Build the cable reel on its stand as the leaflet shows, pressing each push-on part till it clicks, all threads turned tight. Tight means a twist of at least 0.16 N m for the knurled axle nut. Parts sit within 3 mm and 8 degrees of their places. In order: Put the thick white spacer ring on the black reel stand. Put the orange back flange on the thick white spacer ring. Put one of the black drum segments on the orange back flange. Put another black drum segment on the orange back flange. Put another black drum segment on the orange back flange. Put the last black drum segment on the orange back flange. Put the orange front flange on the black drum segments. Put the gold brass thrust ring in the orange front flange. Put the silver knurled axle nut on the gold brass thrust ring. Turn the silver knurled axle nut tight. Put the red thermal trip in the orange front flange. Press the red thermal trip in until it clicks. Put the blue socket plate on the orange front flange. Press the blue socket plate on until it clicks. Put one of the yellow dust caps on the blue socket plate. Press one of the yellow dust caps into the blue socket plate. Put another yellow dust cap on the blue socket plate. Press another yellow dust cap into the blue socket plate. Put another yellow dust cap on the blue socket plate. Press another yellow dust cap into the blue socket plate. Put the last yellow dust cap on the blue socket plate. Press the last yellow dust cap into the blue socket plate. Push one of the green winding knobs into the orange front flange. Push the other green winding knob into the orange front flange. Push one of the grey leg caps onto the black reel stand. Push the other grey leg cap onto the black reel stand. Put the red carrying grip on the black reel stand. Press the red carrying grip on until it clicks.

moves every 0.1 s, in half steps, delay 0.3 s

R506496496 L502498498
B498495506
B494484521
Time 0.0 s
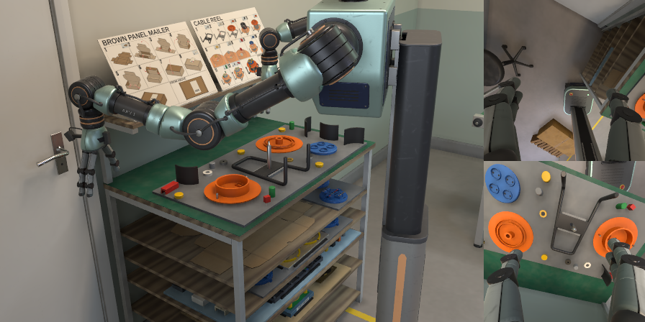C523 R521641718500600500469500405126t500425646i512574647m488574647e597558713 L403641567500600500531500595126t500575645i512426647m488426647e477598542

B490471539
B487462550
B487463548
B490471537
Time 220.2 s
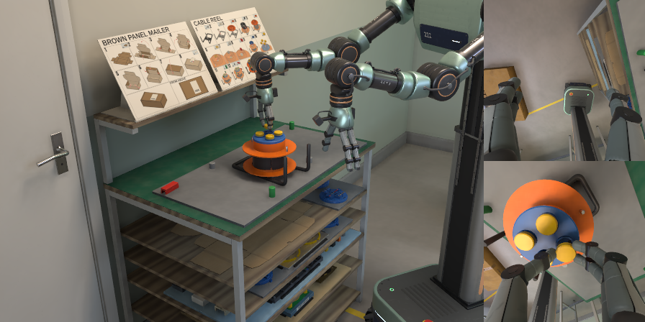C523 R519661718508600504474498597023t500480645i512520646m488521646e591600739 L562641592500600500463500593126t500575645i512426647m488426647e635598620

R504516500502500502500
R504518500
R504514500
R504506500
hold
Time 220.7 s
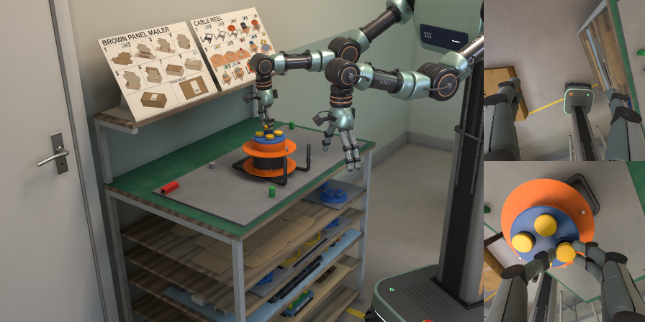C523 R519663718507600505474498597023t500480645i512520646m488521646e591600739 L562641592500600500463500593126t500575645i512426647m488426647e635598620

hold
R504500502
Rt500512496i500490497m500488497
Rt500504499i500496499m500496499
Rt500499500i500501500m500501500
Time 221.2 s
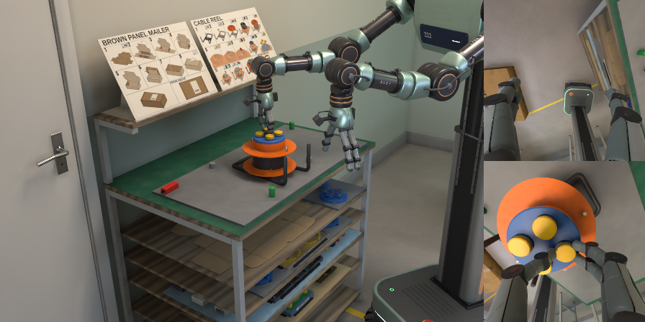C523 R518665718507600505474497597023t500480645i512520646m488521646e591600739 L562641591500600500463500593126t500575645i512426647m488426647e635598620

Rt500498500i500502500m500502500
Rt500497500i500503500m500503500
Rt500498500
Rm500501500
hold
R504494500
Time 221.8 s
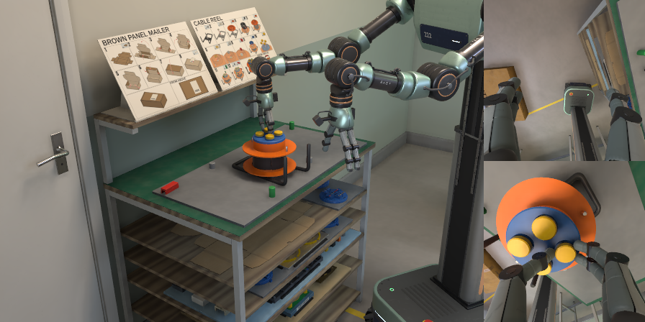C523 R518665718507600505474497597029t500477645i512522646m488524646e591600739 L562641591500600500463500593126t500575645i512426647m488426647e635598620

R504478500
R504462500t500503500i500497500m500496500
R504470502498500502500i500496500
Rt500504500m500496500
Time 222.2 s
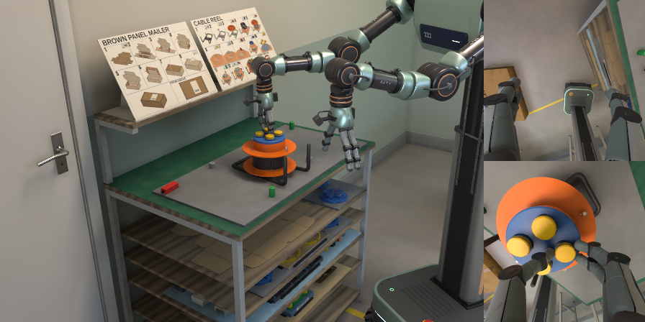C523 R519665718507600505474497597030t500477645i512523646m488524646e591600739 L562641592500600500463500593126t500575645i512426647m488426647e635598620

R504496502498500504500t500503500i500496500m500496500
R504498500498500504500t500503500i500496500m500496500
R506500500498500504500t500503500m500496500
R504498500496500504500t500503500i500496500m500496500
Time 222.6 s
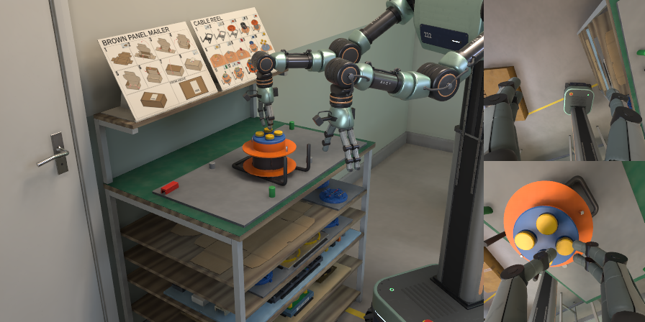C523 R519660718506600504474498597023t500480645i512520646m488520646e592601740 L562641592500600500463500593126t500575645i512426647m488426647e635598620

R504498500496500504500t500503500i500496500m500496500
R504498502498500504500t500503500m500496500
R504498502498500504500t500503500i500496500m500496500
R504500500498500504500t500503500i500496500m500496500
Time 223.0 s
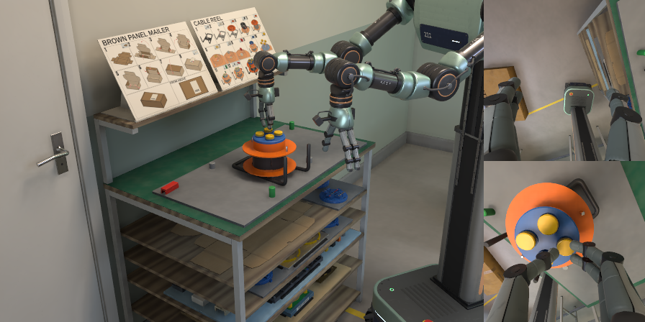C523 R519660718503600502474499597015t500484645i512516646m488516646e594604741 L562641591500600500463500593126t500575645i512426647m488426647e635598620

R504512500t500501500i500499500m500499500
R504522500t500504499i500497499m500497499
R504528500t500502501i500498501m500499501
R506536500t500503499i500498500m500498500
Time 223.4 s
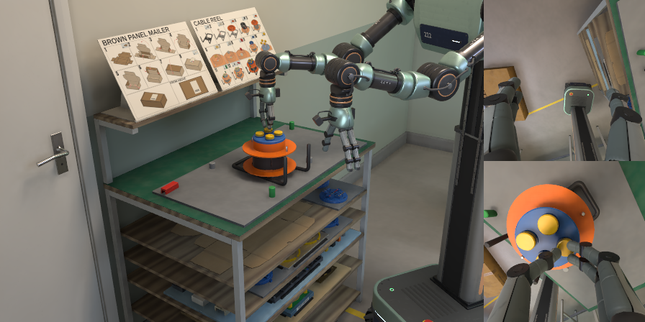C523 R519661718500600500474500597007t500487645i512511646m488511646e595606742 L562641592500600500463500593126t500575645i512426647m488426647e635598620

R506538498
hold
hold
hold
